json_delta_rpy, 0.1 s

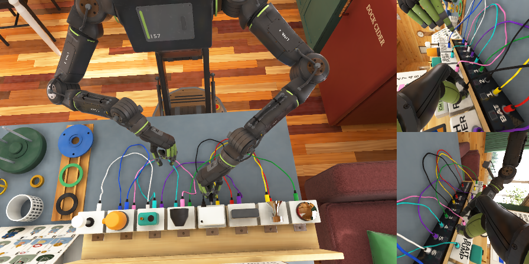R 483 -42 168, 73 0 -68, 0 100 -1, 12, tips 15 28 124, 15 66 125, 6 43 74, -10 40 66, -22 39 59. L 597 103 150, 70 2 -71, -2 100 1, 2, tips 14 -34 124, 16 -58 125, 7 -45 63, -10 -43 56, -22 -42 51. Base. Camera 706 96 988, -37 -2 -93, 5 100 -4

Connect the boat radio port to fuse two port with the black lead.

{"left": {"position": {"x": 2.0, "y": -0.9, "z": -0.3}, "grip": 0.00}}
